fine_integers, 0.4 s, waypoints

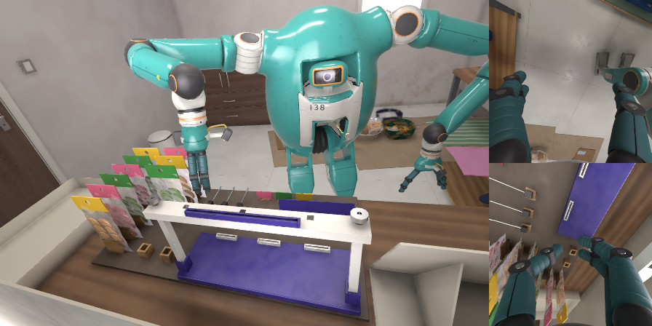R 428 -385 967, 16 -10 -98, 98 15 15, 23, tips 0 -20 145, 12 19 146, -12 19 147. L 117 364 589, 0 0 -100, -1 -100 0, 126, tips 0 75 145, 12 -74 147, -12 -74 147. Base. Camera 909 -218 1298, -85 -10 -52, -1 98 -18
42761,-38544,96702,19308,22295,474,2271,0,-2043,14513,1151,1943,14625,-1152,1934,14678,11669,36362,58859,31386,-125,-14,12610,0,7514,14545,1151,-7407,14654,-1151,-7407,14654,0,0,0

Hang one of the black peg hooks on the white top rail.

38820,-35552,91803,13521,25480,646,2296,0,-2072,14522,1151,1978,14635,-1152,1883,14672,11664,36368,58858,31387,-125,-17,12610,0,7514,14544,1152,-7407,14654,-1151,-7407,14654,1,0,0
